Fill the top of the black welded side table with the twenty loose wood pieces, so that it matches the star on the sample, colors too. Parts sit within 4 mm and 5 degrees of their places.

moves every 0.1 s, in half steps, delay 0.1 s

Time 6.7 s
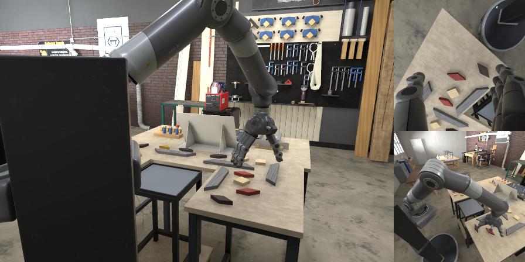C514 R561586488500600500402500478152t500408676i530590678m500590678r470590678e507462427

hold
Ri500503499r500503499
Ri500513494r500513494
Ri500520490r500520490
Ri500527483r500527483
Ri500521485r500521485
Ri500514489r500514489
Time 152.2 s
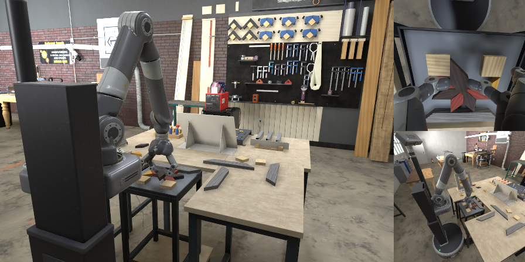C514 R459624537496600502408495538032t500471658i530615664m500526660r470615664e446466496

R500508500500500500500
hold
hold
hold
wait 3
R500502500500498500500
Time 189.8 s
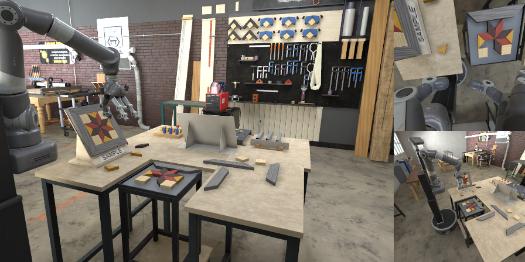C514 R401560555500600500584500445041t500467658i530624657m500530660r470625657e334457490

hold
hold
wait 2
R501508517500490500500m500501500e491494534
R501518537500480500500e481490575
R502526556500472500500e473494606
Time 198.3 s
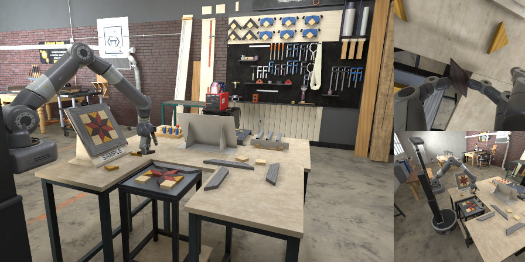C514 R429619606501600506511494599032t500471658i530615665m500526661r470615665e364488563

R530500401500514500500
R530498401498514501500
R529500400497516500500
R528500401499516498500
R529500400500514500500
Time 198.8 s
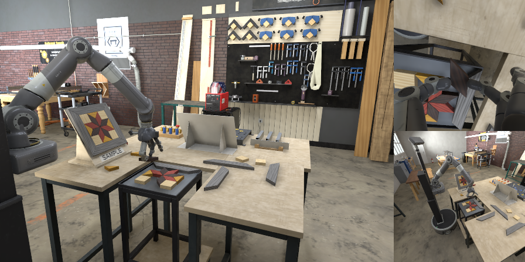C514 R437620579502600505525494597032t500471658i530615665m500526661r470615665e368482553

R530500401498514501500
R527504407497514500500
R523512422499512498500
R517524439500508500500
R511528462498506501500
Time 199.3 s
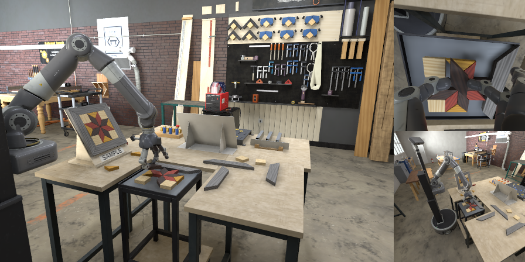C514 R444621554503600505536494593032t500471658i530615665m500526661r470615665e374480543

R506526485
R502516499
hold
hold
R498500501
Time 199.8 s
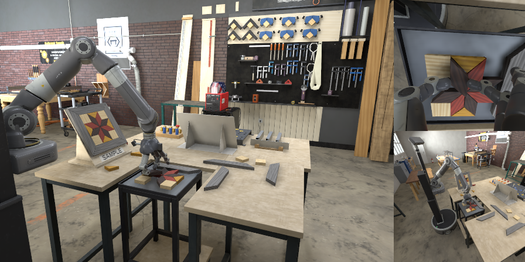C514 R446626550503600504538495592032t500471658i530615665m500526661r470615665e378483542

hold
R500500500502500499500t500501500i500501500m500497498r500501500
hold
hold
Rr500503497
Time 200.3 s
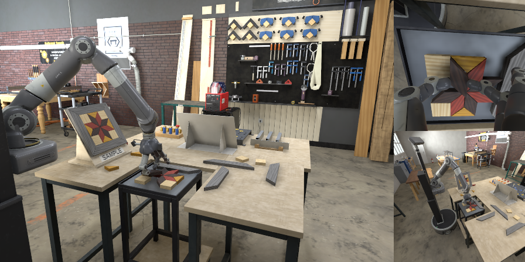C514 R445626550503600505538495592032t500470658i530616664m500526660r470616664e378483541

hold
Ri500501499m500498499
R500500500498500501500
R503502500497498502500
R504506502i500499500r500505496
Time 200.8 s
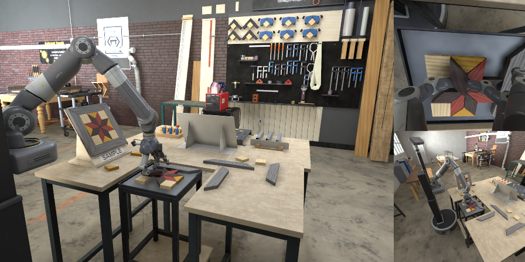C514 R446626550503600504538495592032t500470658i530616664m500526660r470614666e378483542

R501510502
R500510500
R499510498
R499512498
R498510501
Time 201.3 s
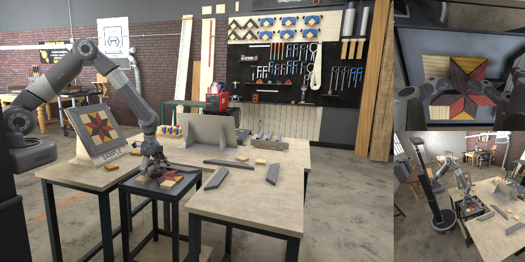C514 R446629550502600503537496593033t500470658i530615664m500526660r470616665e380485543

R498506501500502500500
R498502501
hold
hold
R500500500t500501500m500499500r500502499
Rt500500499m500499500r500501500
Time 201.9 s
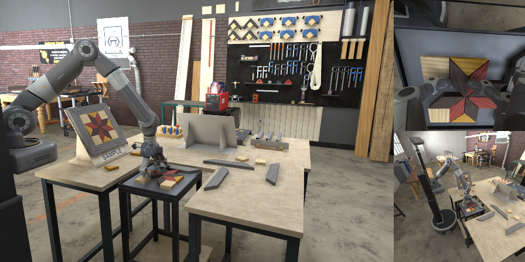C514 R446630551502600503538496592033t500470658i530615664m500526660r470616665e380486543

Rt500498500m500502500
Rt500497500m500503500
Rt500497500i500502499m500504500r500501500
Ri500505496m500503500r500505496
Ri500507495r500506494
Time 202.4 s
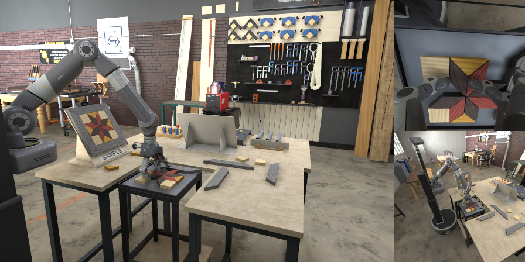C514 R446630551502600503538496592038t500468658i530617663m500529660r470617664e381486543

Ri500506495r500506495
Ri500504497r500504497
Ri500502498r500505496
hold
Ri500501499
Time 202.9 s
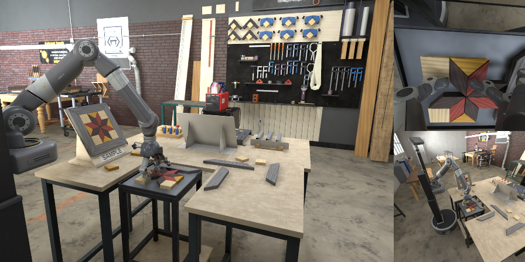C514 R446630551502600503538496592040t500467658i530624658m500530660r470623658e381486543

hold
R498490501t500499500m500501500e492496506
R496472505501504502500
R492466519501520502500m500501500
R482472539498542501500
R476482558497554502500
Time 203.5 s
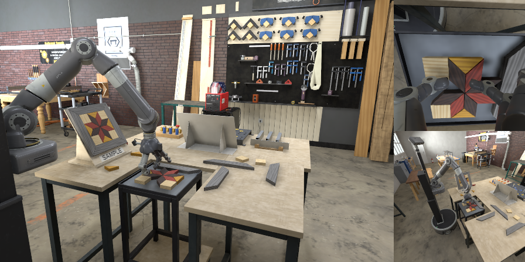C514 R445626552502600504545496589041t500466658i530625657m500531660r470624657e377484544

R473494563498560504500
R475500562500562503500
R476500561498560501500
R473502561498560501500
R475502562498560501500
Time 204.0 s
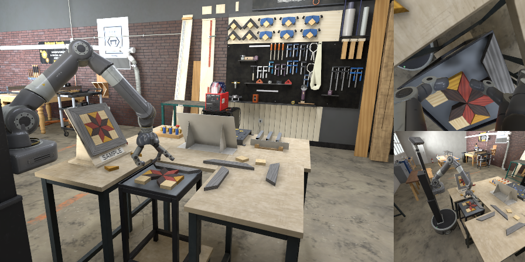C514 R438623569501600501586499551042t500466658i530625657m500531660r470625657e366486559

R473502561498560501500e455526557
R475500562498560501500
R475500562498560501500
R475502559497560500500
R473502561497560500500
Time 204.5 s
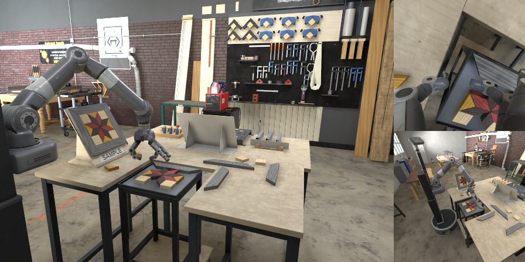C514 R430624587500600499600500493042t500466658i530625657m500531660r470625657e354493573

R473500563499560498500
R475500562499560498500
R476502561497560500500
R475502559497562500500
R473502561499562498500
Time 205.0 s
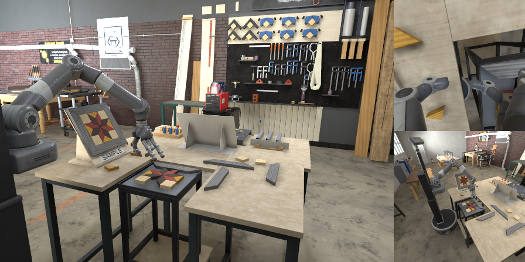C514 R423624604499600497578498438042t500466658i530625657m500531660r470625657e342503585

R473500561499560498500
R476500561499560498500e465548529
R476502561499560498500
R475502562499560498500
R475500559498558497500
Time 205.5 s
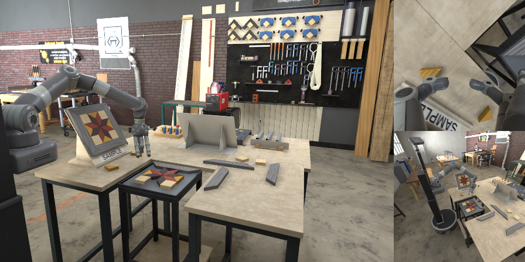C514 R416624621498600495529496404042t500466658i530625657m500531660r470625657e332515593

R475502557498556497500
R479502551499550498500
R483500541499540498500
R487500530499530498500
R492500519500520500500
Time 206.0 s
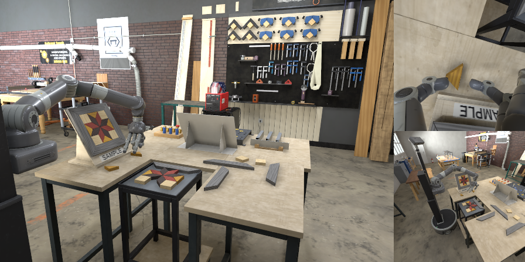C514 R410624636498600493478493403042t500466658i530625657m500531660r470625657e327526597

R496500511500510500500
hold
hold
hold
R501500502
hold
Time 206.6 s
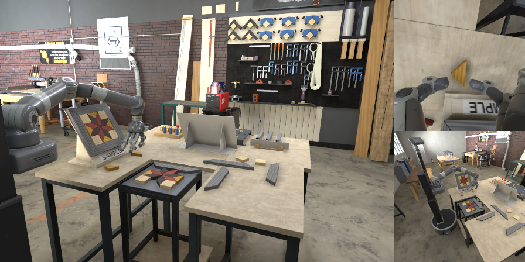C514 R408624638498600493469493405042t500466658i530625657m500531660r470625657e326528598

hold
hold
R499512498
R500524500
R500528500
R500528500503502500500
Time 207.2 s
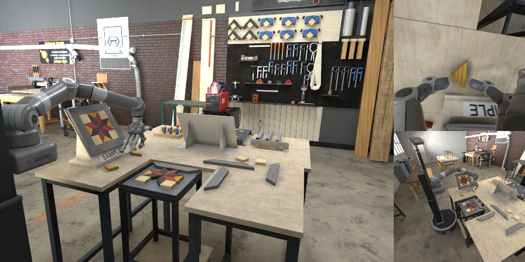C514 R408627639498600493469493405042t500466658i530625657m500531660r470625657e327530598

R500524500
R500518500
hold
hold
hold
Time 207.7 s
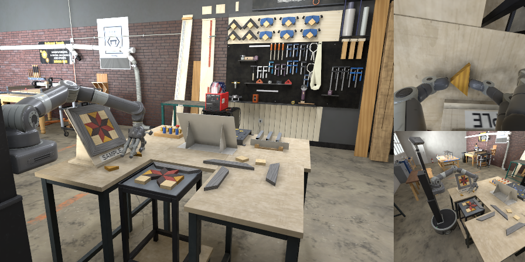C514 R408633639497600494468494405042t500466658i530625657m500531660r470625657e327533599

R500500500
Rt500505500m500496500
R499500498499498498500t500506500m500495500
Rm500495500
Rt500504500m500495500
R500500500t500499500i500498501m500498499r500499501
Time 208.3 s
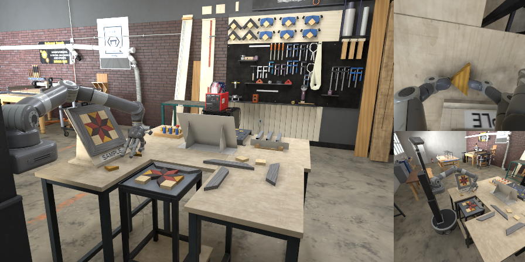C514 R408633639498600494469493405034t500471658i530625657m500528660r470625657e326533599

R500500500t500499499i500494505m500497498r500496503
R500498500i500493506r500495505
Rt500502499m500497499r500494505
R500496500i500494505r500493506
R500490500i500493505
R500484500r500497502
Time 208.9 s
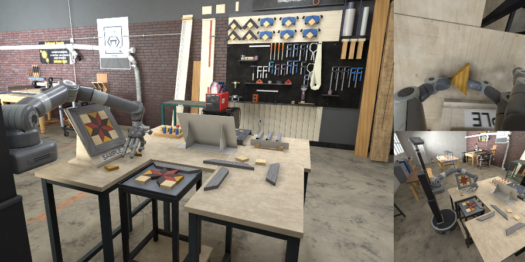C514 R408632639498600494469493405033t500470657i530617663m500526659r470618663e326532599

R502476499r500501499
R502468499498500501500i500498501e495490496
R500462500
R498460501
R500466500
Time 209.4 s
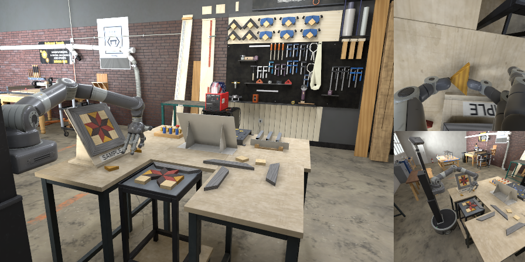C514 R408625639498600493469493405033t500470658i530611667m500526660r470613667e326529598

R499478498
R500490500
hold
hold
R508500481
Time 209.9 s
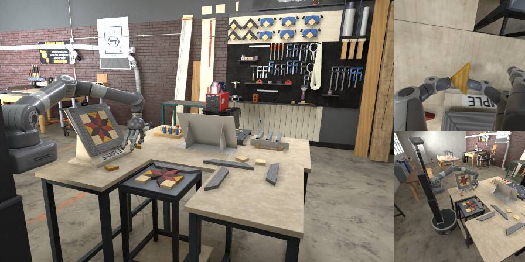C514 R408619639498600493469493405033t500470658i530610667m500526660r470613667e325526597

R517500459m500498500
R527498434i500501499
R533500415500502500500i500502499r500505496
R538500405i500503499
R539500402500502500500i500502499
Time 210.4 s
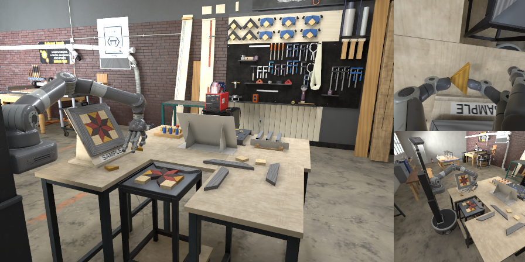C514 R413619625498600494468493405032t500471657i530611667m500526660r470614666e327521596

R540500404500504500500i500501499
R539500402i500501499r500504497
R539498402500502500500e530486490
R539500402
R540500404500502500500r500502498
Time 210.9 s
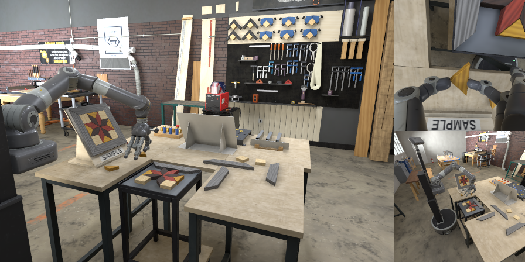C514 R425619598498600495466494406032t500471657i530614665m500526660r470617664e334515593

R540500404
R539500402500502500500
R539500402499504498500
R539500402
R540500404500502500500
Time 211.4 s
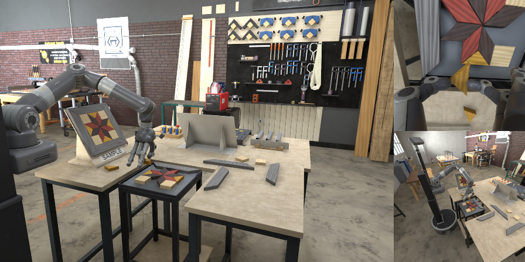C514 R436620570498600495464495407032t500471657i530615665m500526660r470615665e348511588

R540500404
R540500404500502500500
R537502406
R534506413500502500500
R528516431
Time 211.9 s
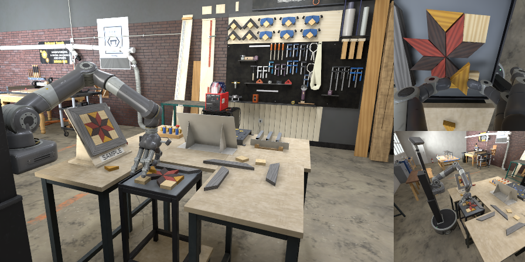C514 R447620543497600496463495407032t500471657i530615665m500526660r470615665e365509579

R518526451499502498500
R509526476e520522500
R504522492
R500512500
hold
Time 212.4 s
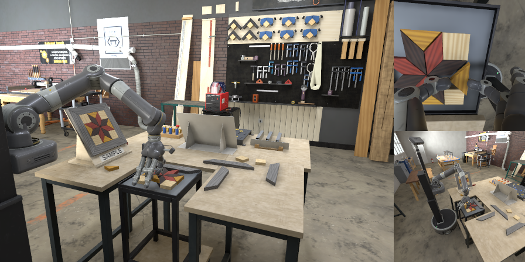C514 R452626532497600496462495408032t500471657i530615665m500526660r470615665e375513575

hold
R500500500
hold
hold
hold
R498502501499500498500
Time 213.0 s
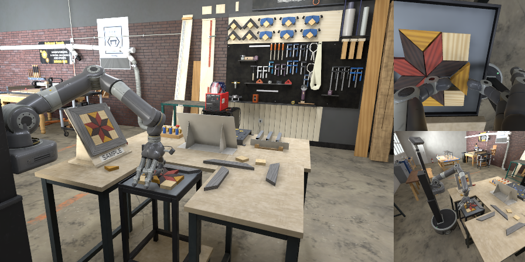C514 R451626532498600496462495408032t500471657i530615665m500526660r470615665e375513575

R497504502498500497500
R497506502
R500510500
R502512499
R500510500
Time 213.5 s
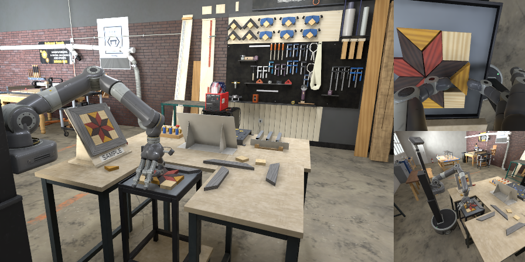C514 R451628532499600495462495408032t500471657i530615665m500526660r470615665e374514577

R498510501
R500508500
R500504500
R500502500
hold
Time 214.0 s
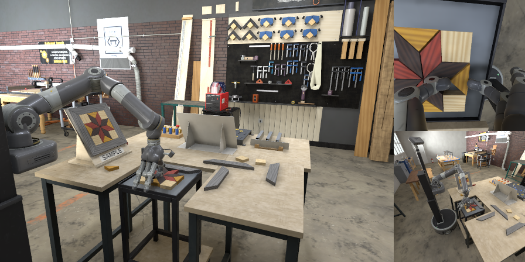C514 R451631532499600495462495408032t500471657i530615665m500526660r470615665e374516577

hold
Rt500501500r500503497
Rm500499500r500501499
Rt500499500m500501500r500501500
Rt500498500m500503500
Rt500496500m500504500
Rt500497500i500504497m500504500r500506496
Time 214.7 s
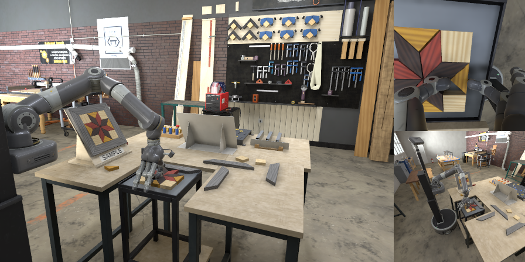C514 R451631532499600495462495408034t500470658i530615665m500527660r470614666e374516577

Ri500507494r500508494
Ri500508494r500507494
Ri500506495r500505496
hold
Ri500501499r500502498
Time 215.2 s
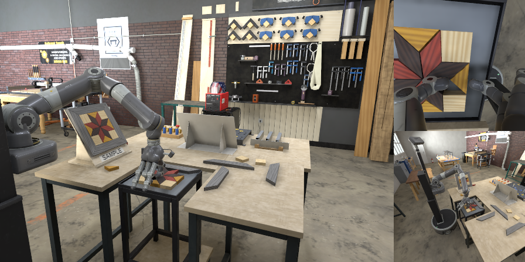C514 R451631532499600495462495408041t500467657i530624658m500531660r470623659e374516577

Ri500504496
Rr500503497
R498496501t500499500
R495482504
R486468508500498500500
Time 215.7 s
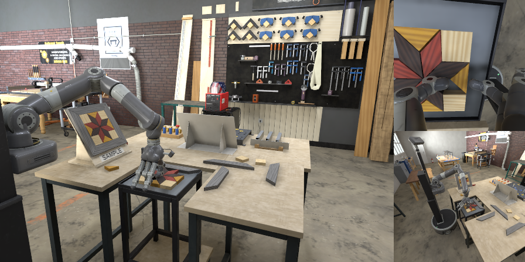C514 R451630532499600495462495408041t500467657i530622659m500531660r470622659e374515577

R459466526500494500500m500501500
R433476544500490500500
R418488555498486501500
R412498557498486501500
R412502557498486501500e411482525
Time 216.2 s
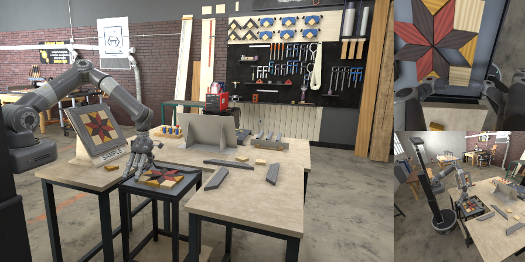C514 R435624543500600494470495405042t500466657i530622659m500532661r470622659e359506581

R412500557500486503500e409484522
R414500558500486503500
R412502557500486503500
R412502557500486503500
R414502558500486503500
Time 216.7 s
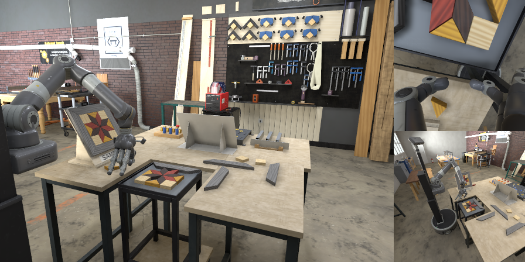C514 R410624559500600494484494402042t500466657i530622659m500532661r470622659e334501586

R418502555498486501500
R423502551498486501500
R433502544500488503500
R447500533500492503500
R464500522501496502500
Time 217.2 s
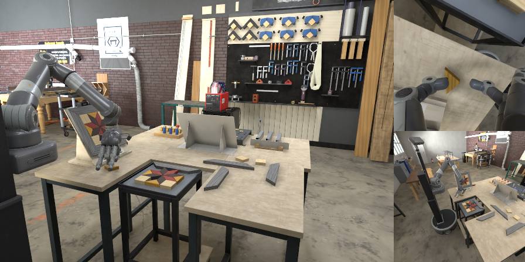C514 R389624573500600493496493400042t500466657i530622659m500532661r470622659e310498584

R478500514501496502500
R490500507
hold
hold
hold
hold
